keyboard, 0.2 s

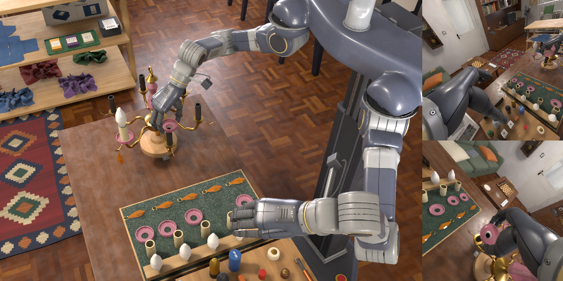R -131 984 1031, 0 100 -1, -76 0 -65, 50, tips 15 14 124, 23 78 125, 6 79 125, -10 43 56, -22 42 51. L 112 785 539, -13 91 40, 98 16 -6, 96, tips 15 12 123, 21 -106 124, 4 -106 125, -13 -107 122, -28 -104 102. Base. Camera 1217, 0 72 70, 100 0 0

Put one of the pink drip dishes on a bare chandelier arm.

R> a2 f3 w2 x15
